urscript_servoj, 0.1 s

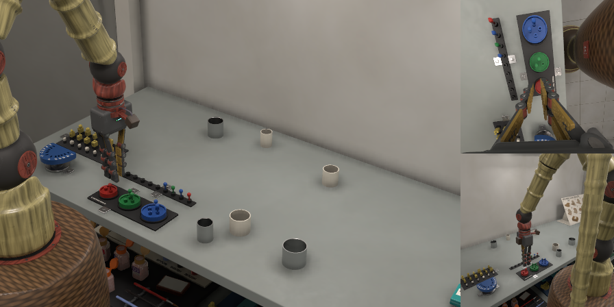R joints -9 -9 43 116 0 31 -73, 394 62 76, -1 0 -100, -99 13 1, 16. Torso joints 226. Base. Camera -763 -1096 1063, 71 50 -50, 58 -82 0
servoj([-0.1643, -0.1532, 0.7470, 2.0193, 0.0047, 0.5346, -1.2791])
rq_move(224)
set_torso([0.226])
set_base([0.000, 0.000, 0.0000])

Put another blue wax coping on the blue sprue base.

servoj([-0.0728, -0.0968, 0.7312, 1.9505, -0.0006, 0.5631, -1.5056])
rq_move(222)
set_base([0.000, 0.000, 0.0001])
